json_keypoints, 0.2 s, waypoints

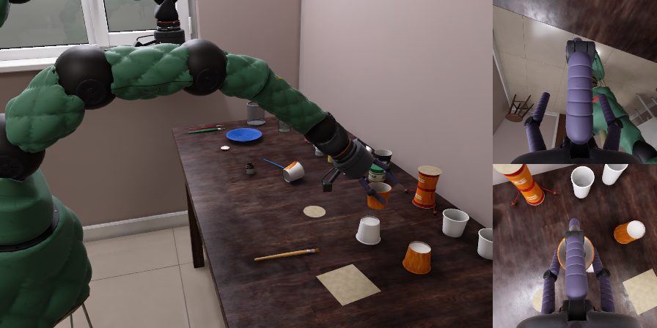R 644 -691 121, 37 -59 -71, -54 -76 36, 58. L 582 -92 348, 0 0 -100, 0 -100 0, 102. Camera -306 -861 624, 78 47 -42, 51 -86 -3
{"right": {"points": [599.5, -619.4, 207.1, 665.0, -660.9, 107.6, 623.1, -720.4, 135.3]}, "left": {"points": [582.6, -92.7, 467.8, 582.3, -153.5, 347.7, 582.2, -31.5, 347.9]}}

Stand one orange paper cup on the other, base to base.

{"right": {"points": [557.7, -672.4, 208.6, 621.5, -716.1, 109.0, 577.8, -773.9, 136.5]}, "left": {"points": [582.6, -92.7, 467.7, 582.6, -153.5, 347.7, 582.5, -31.5, 347.8]}}
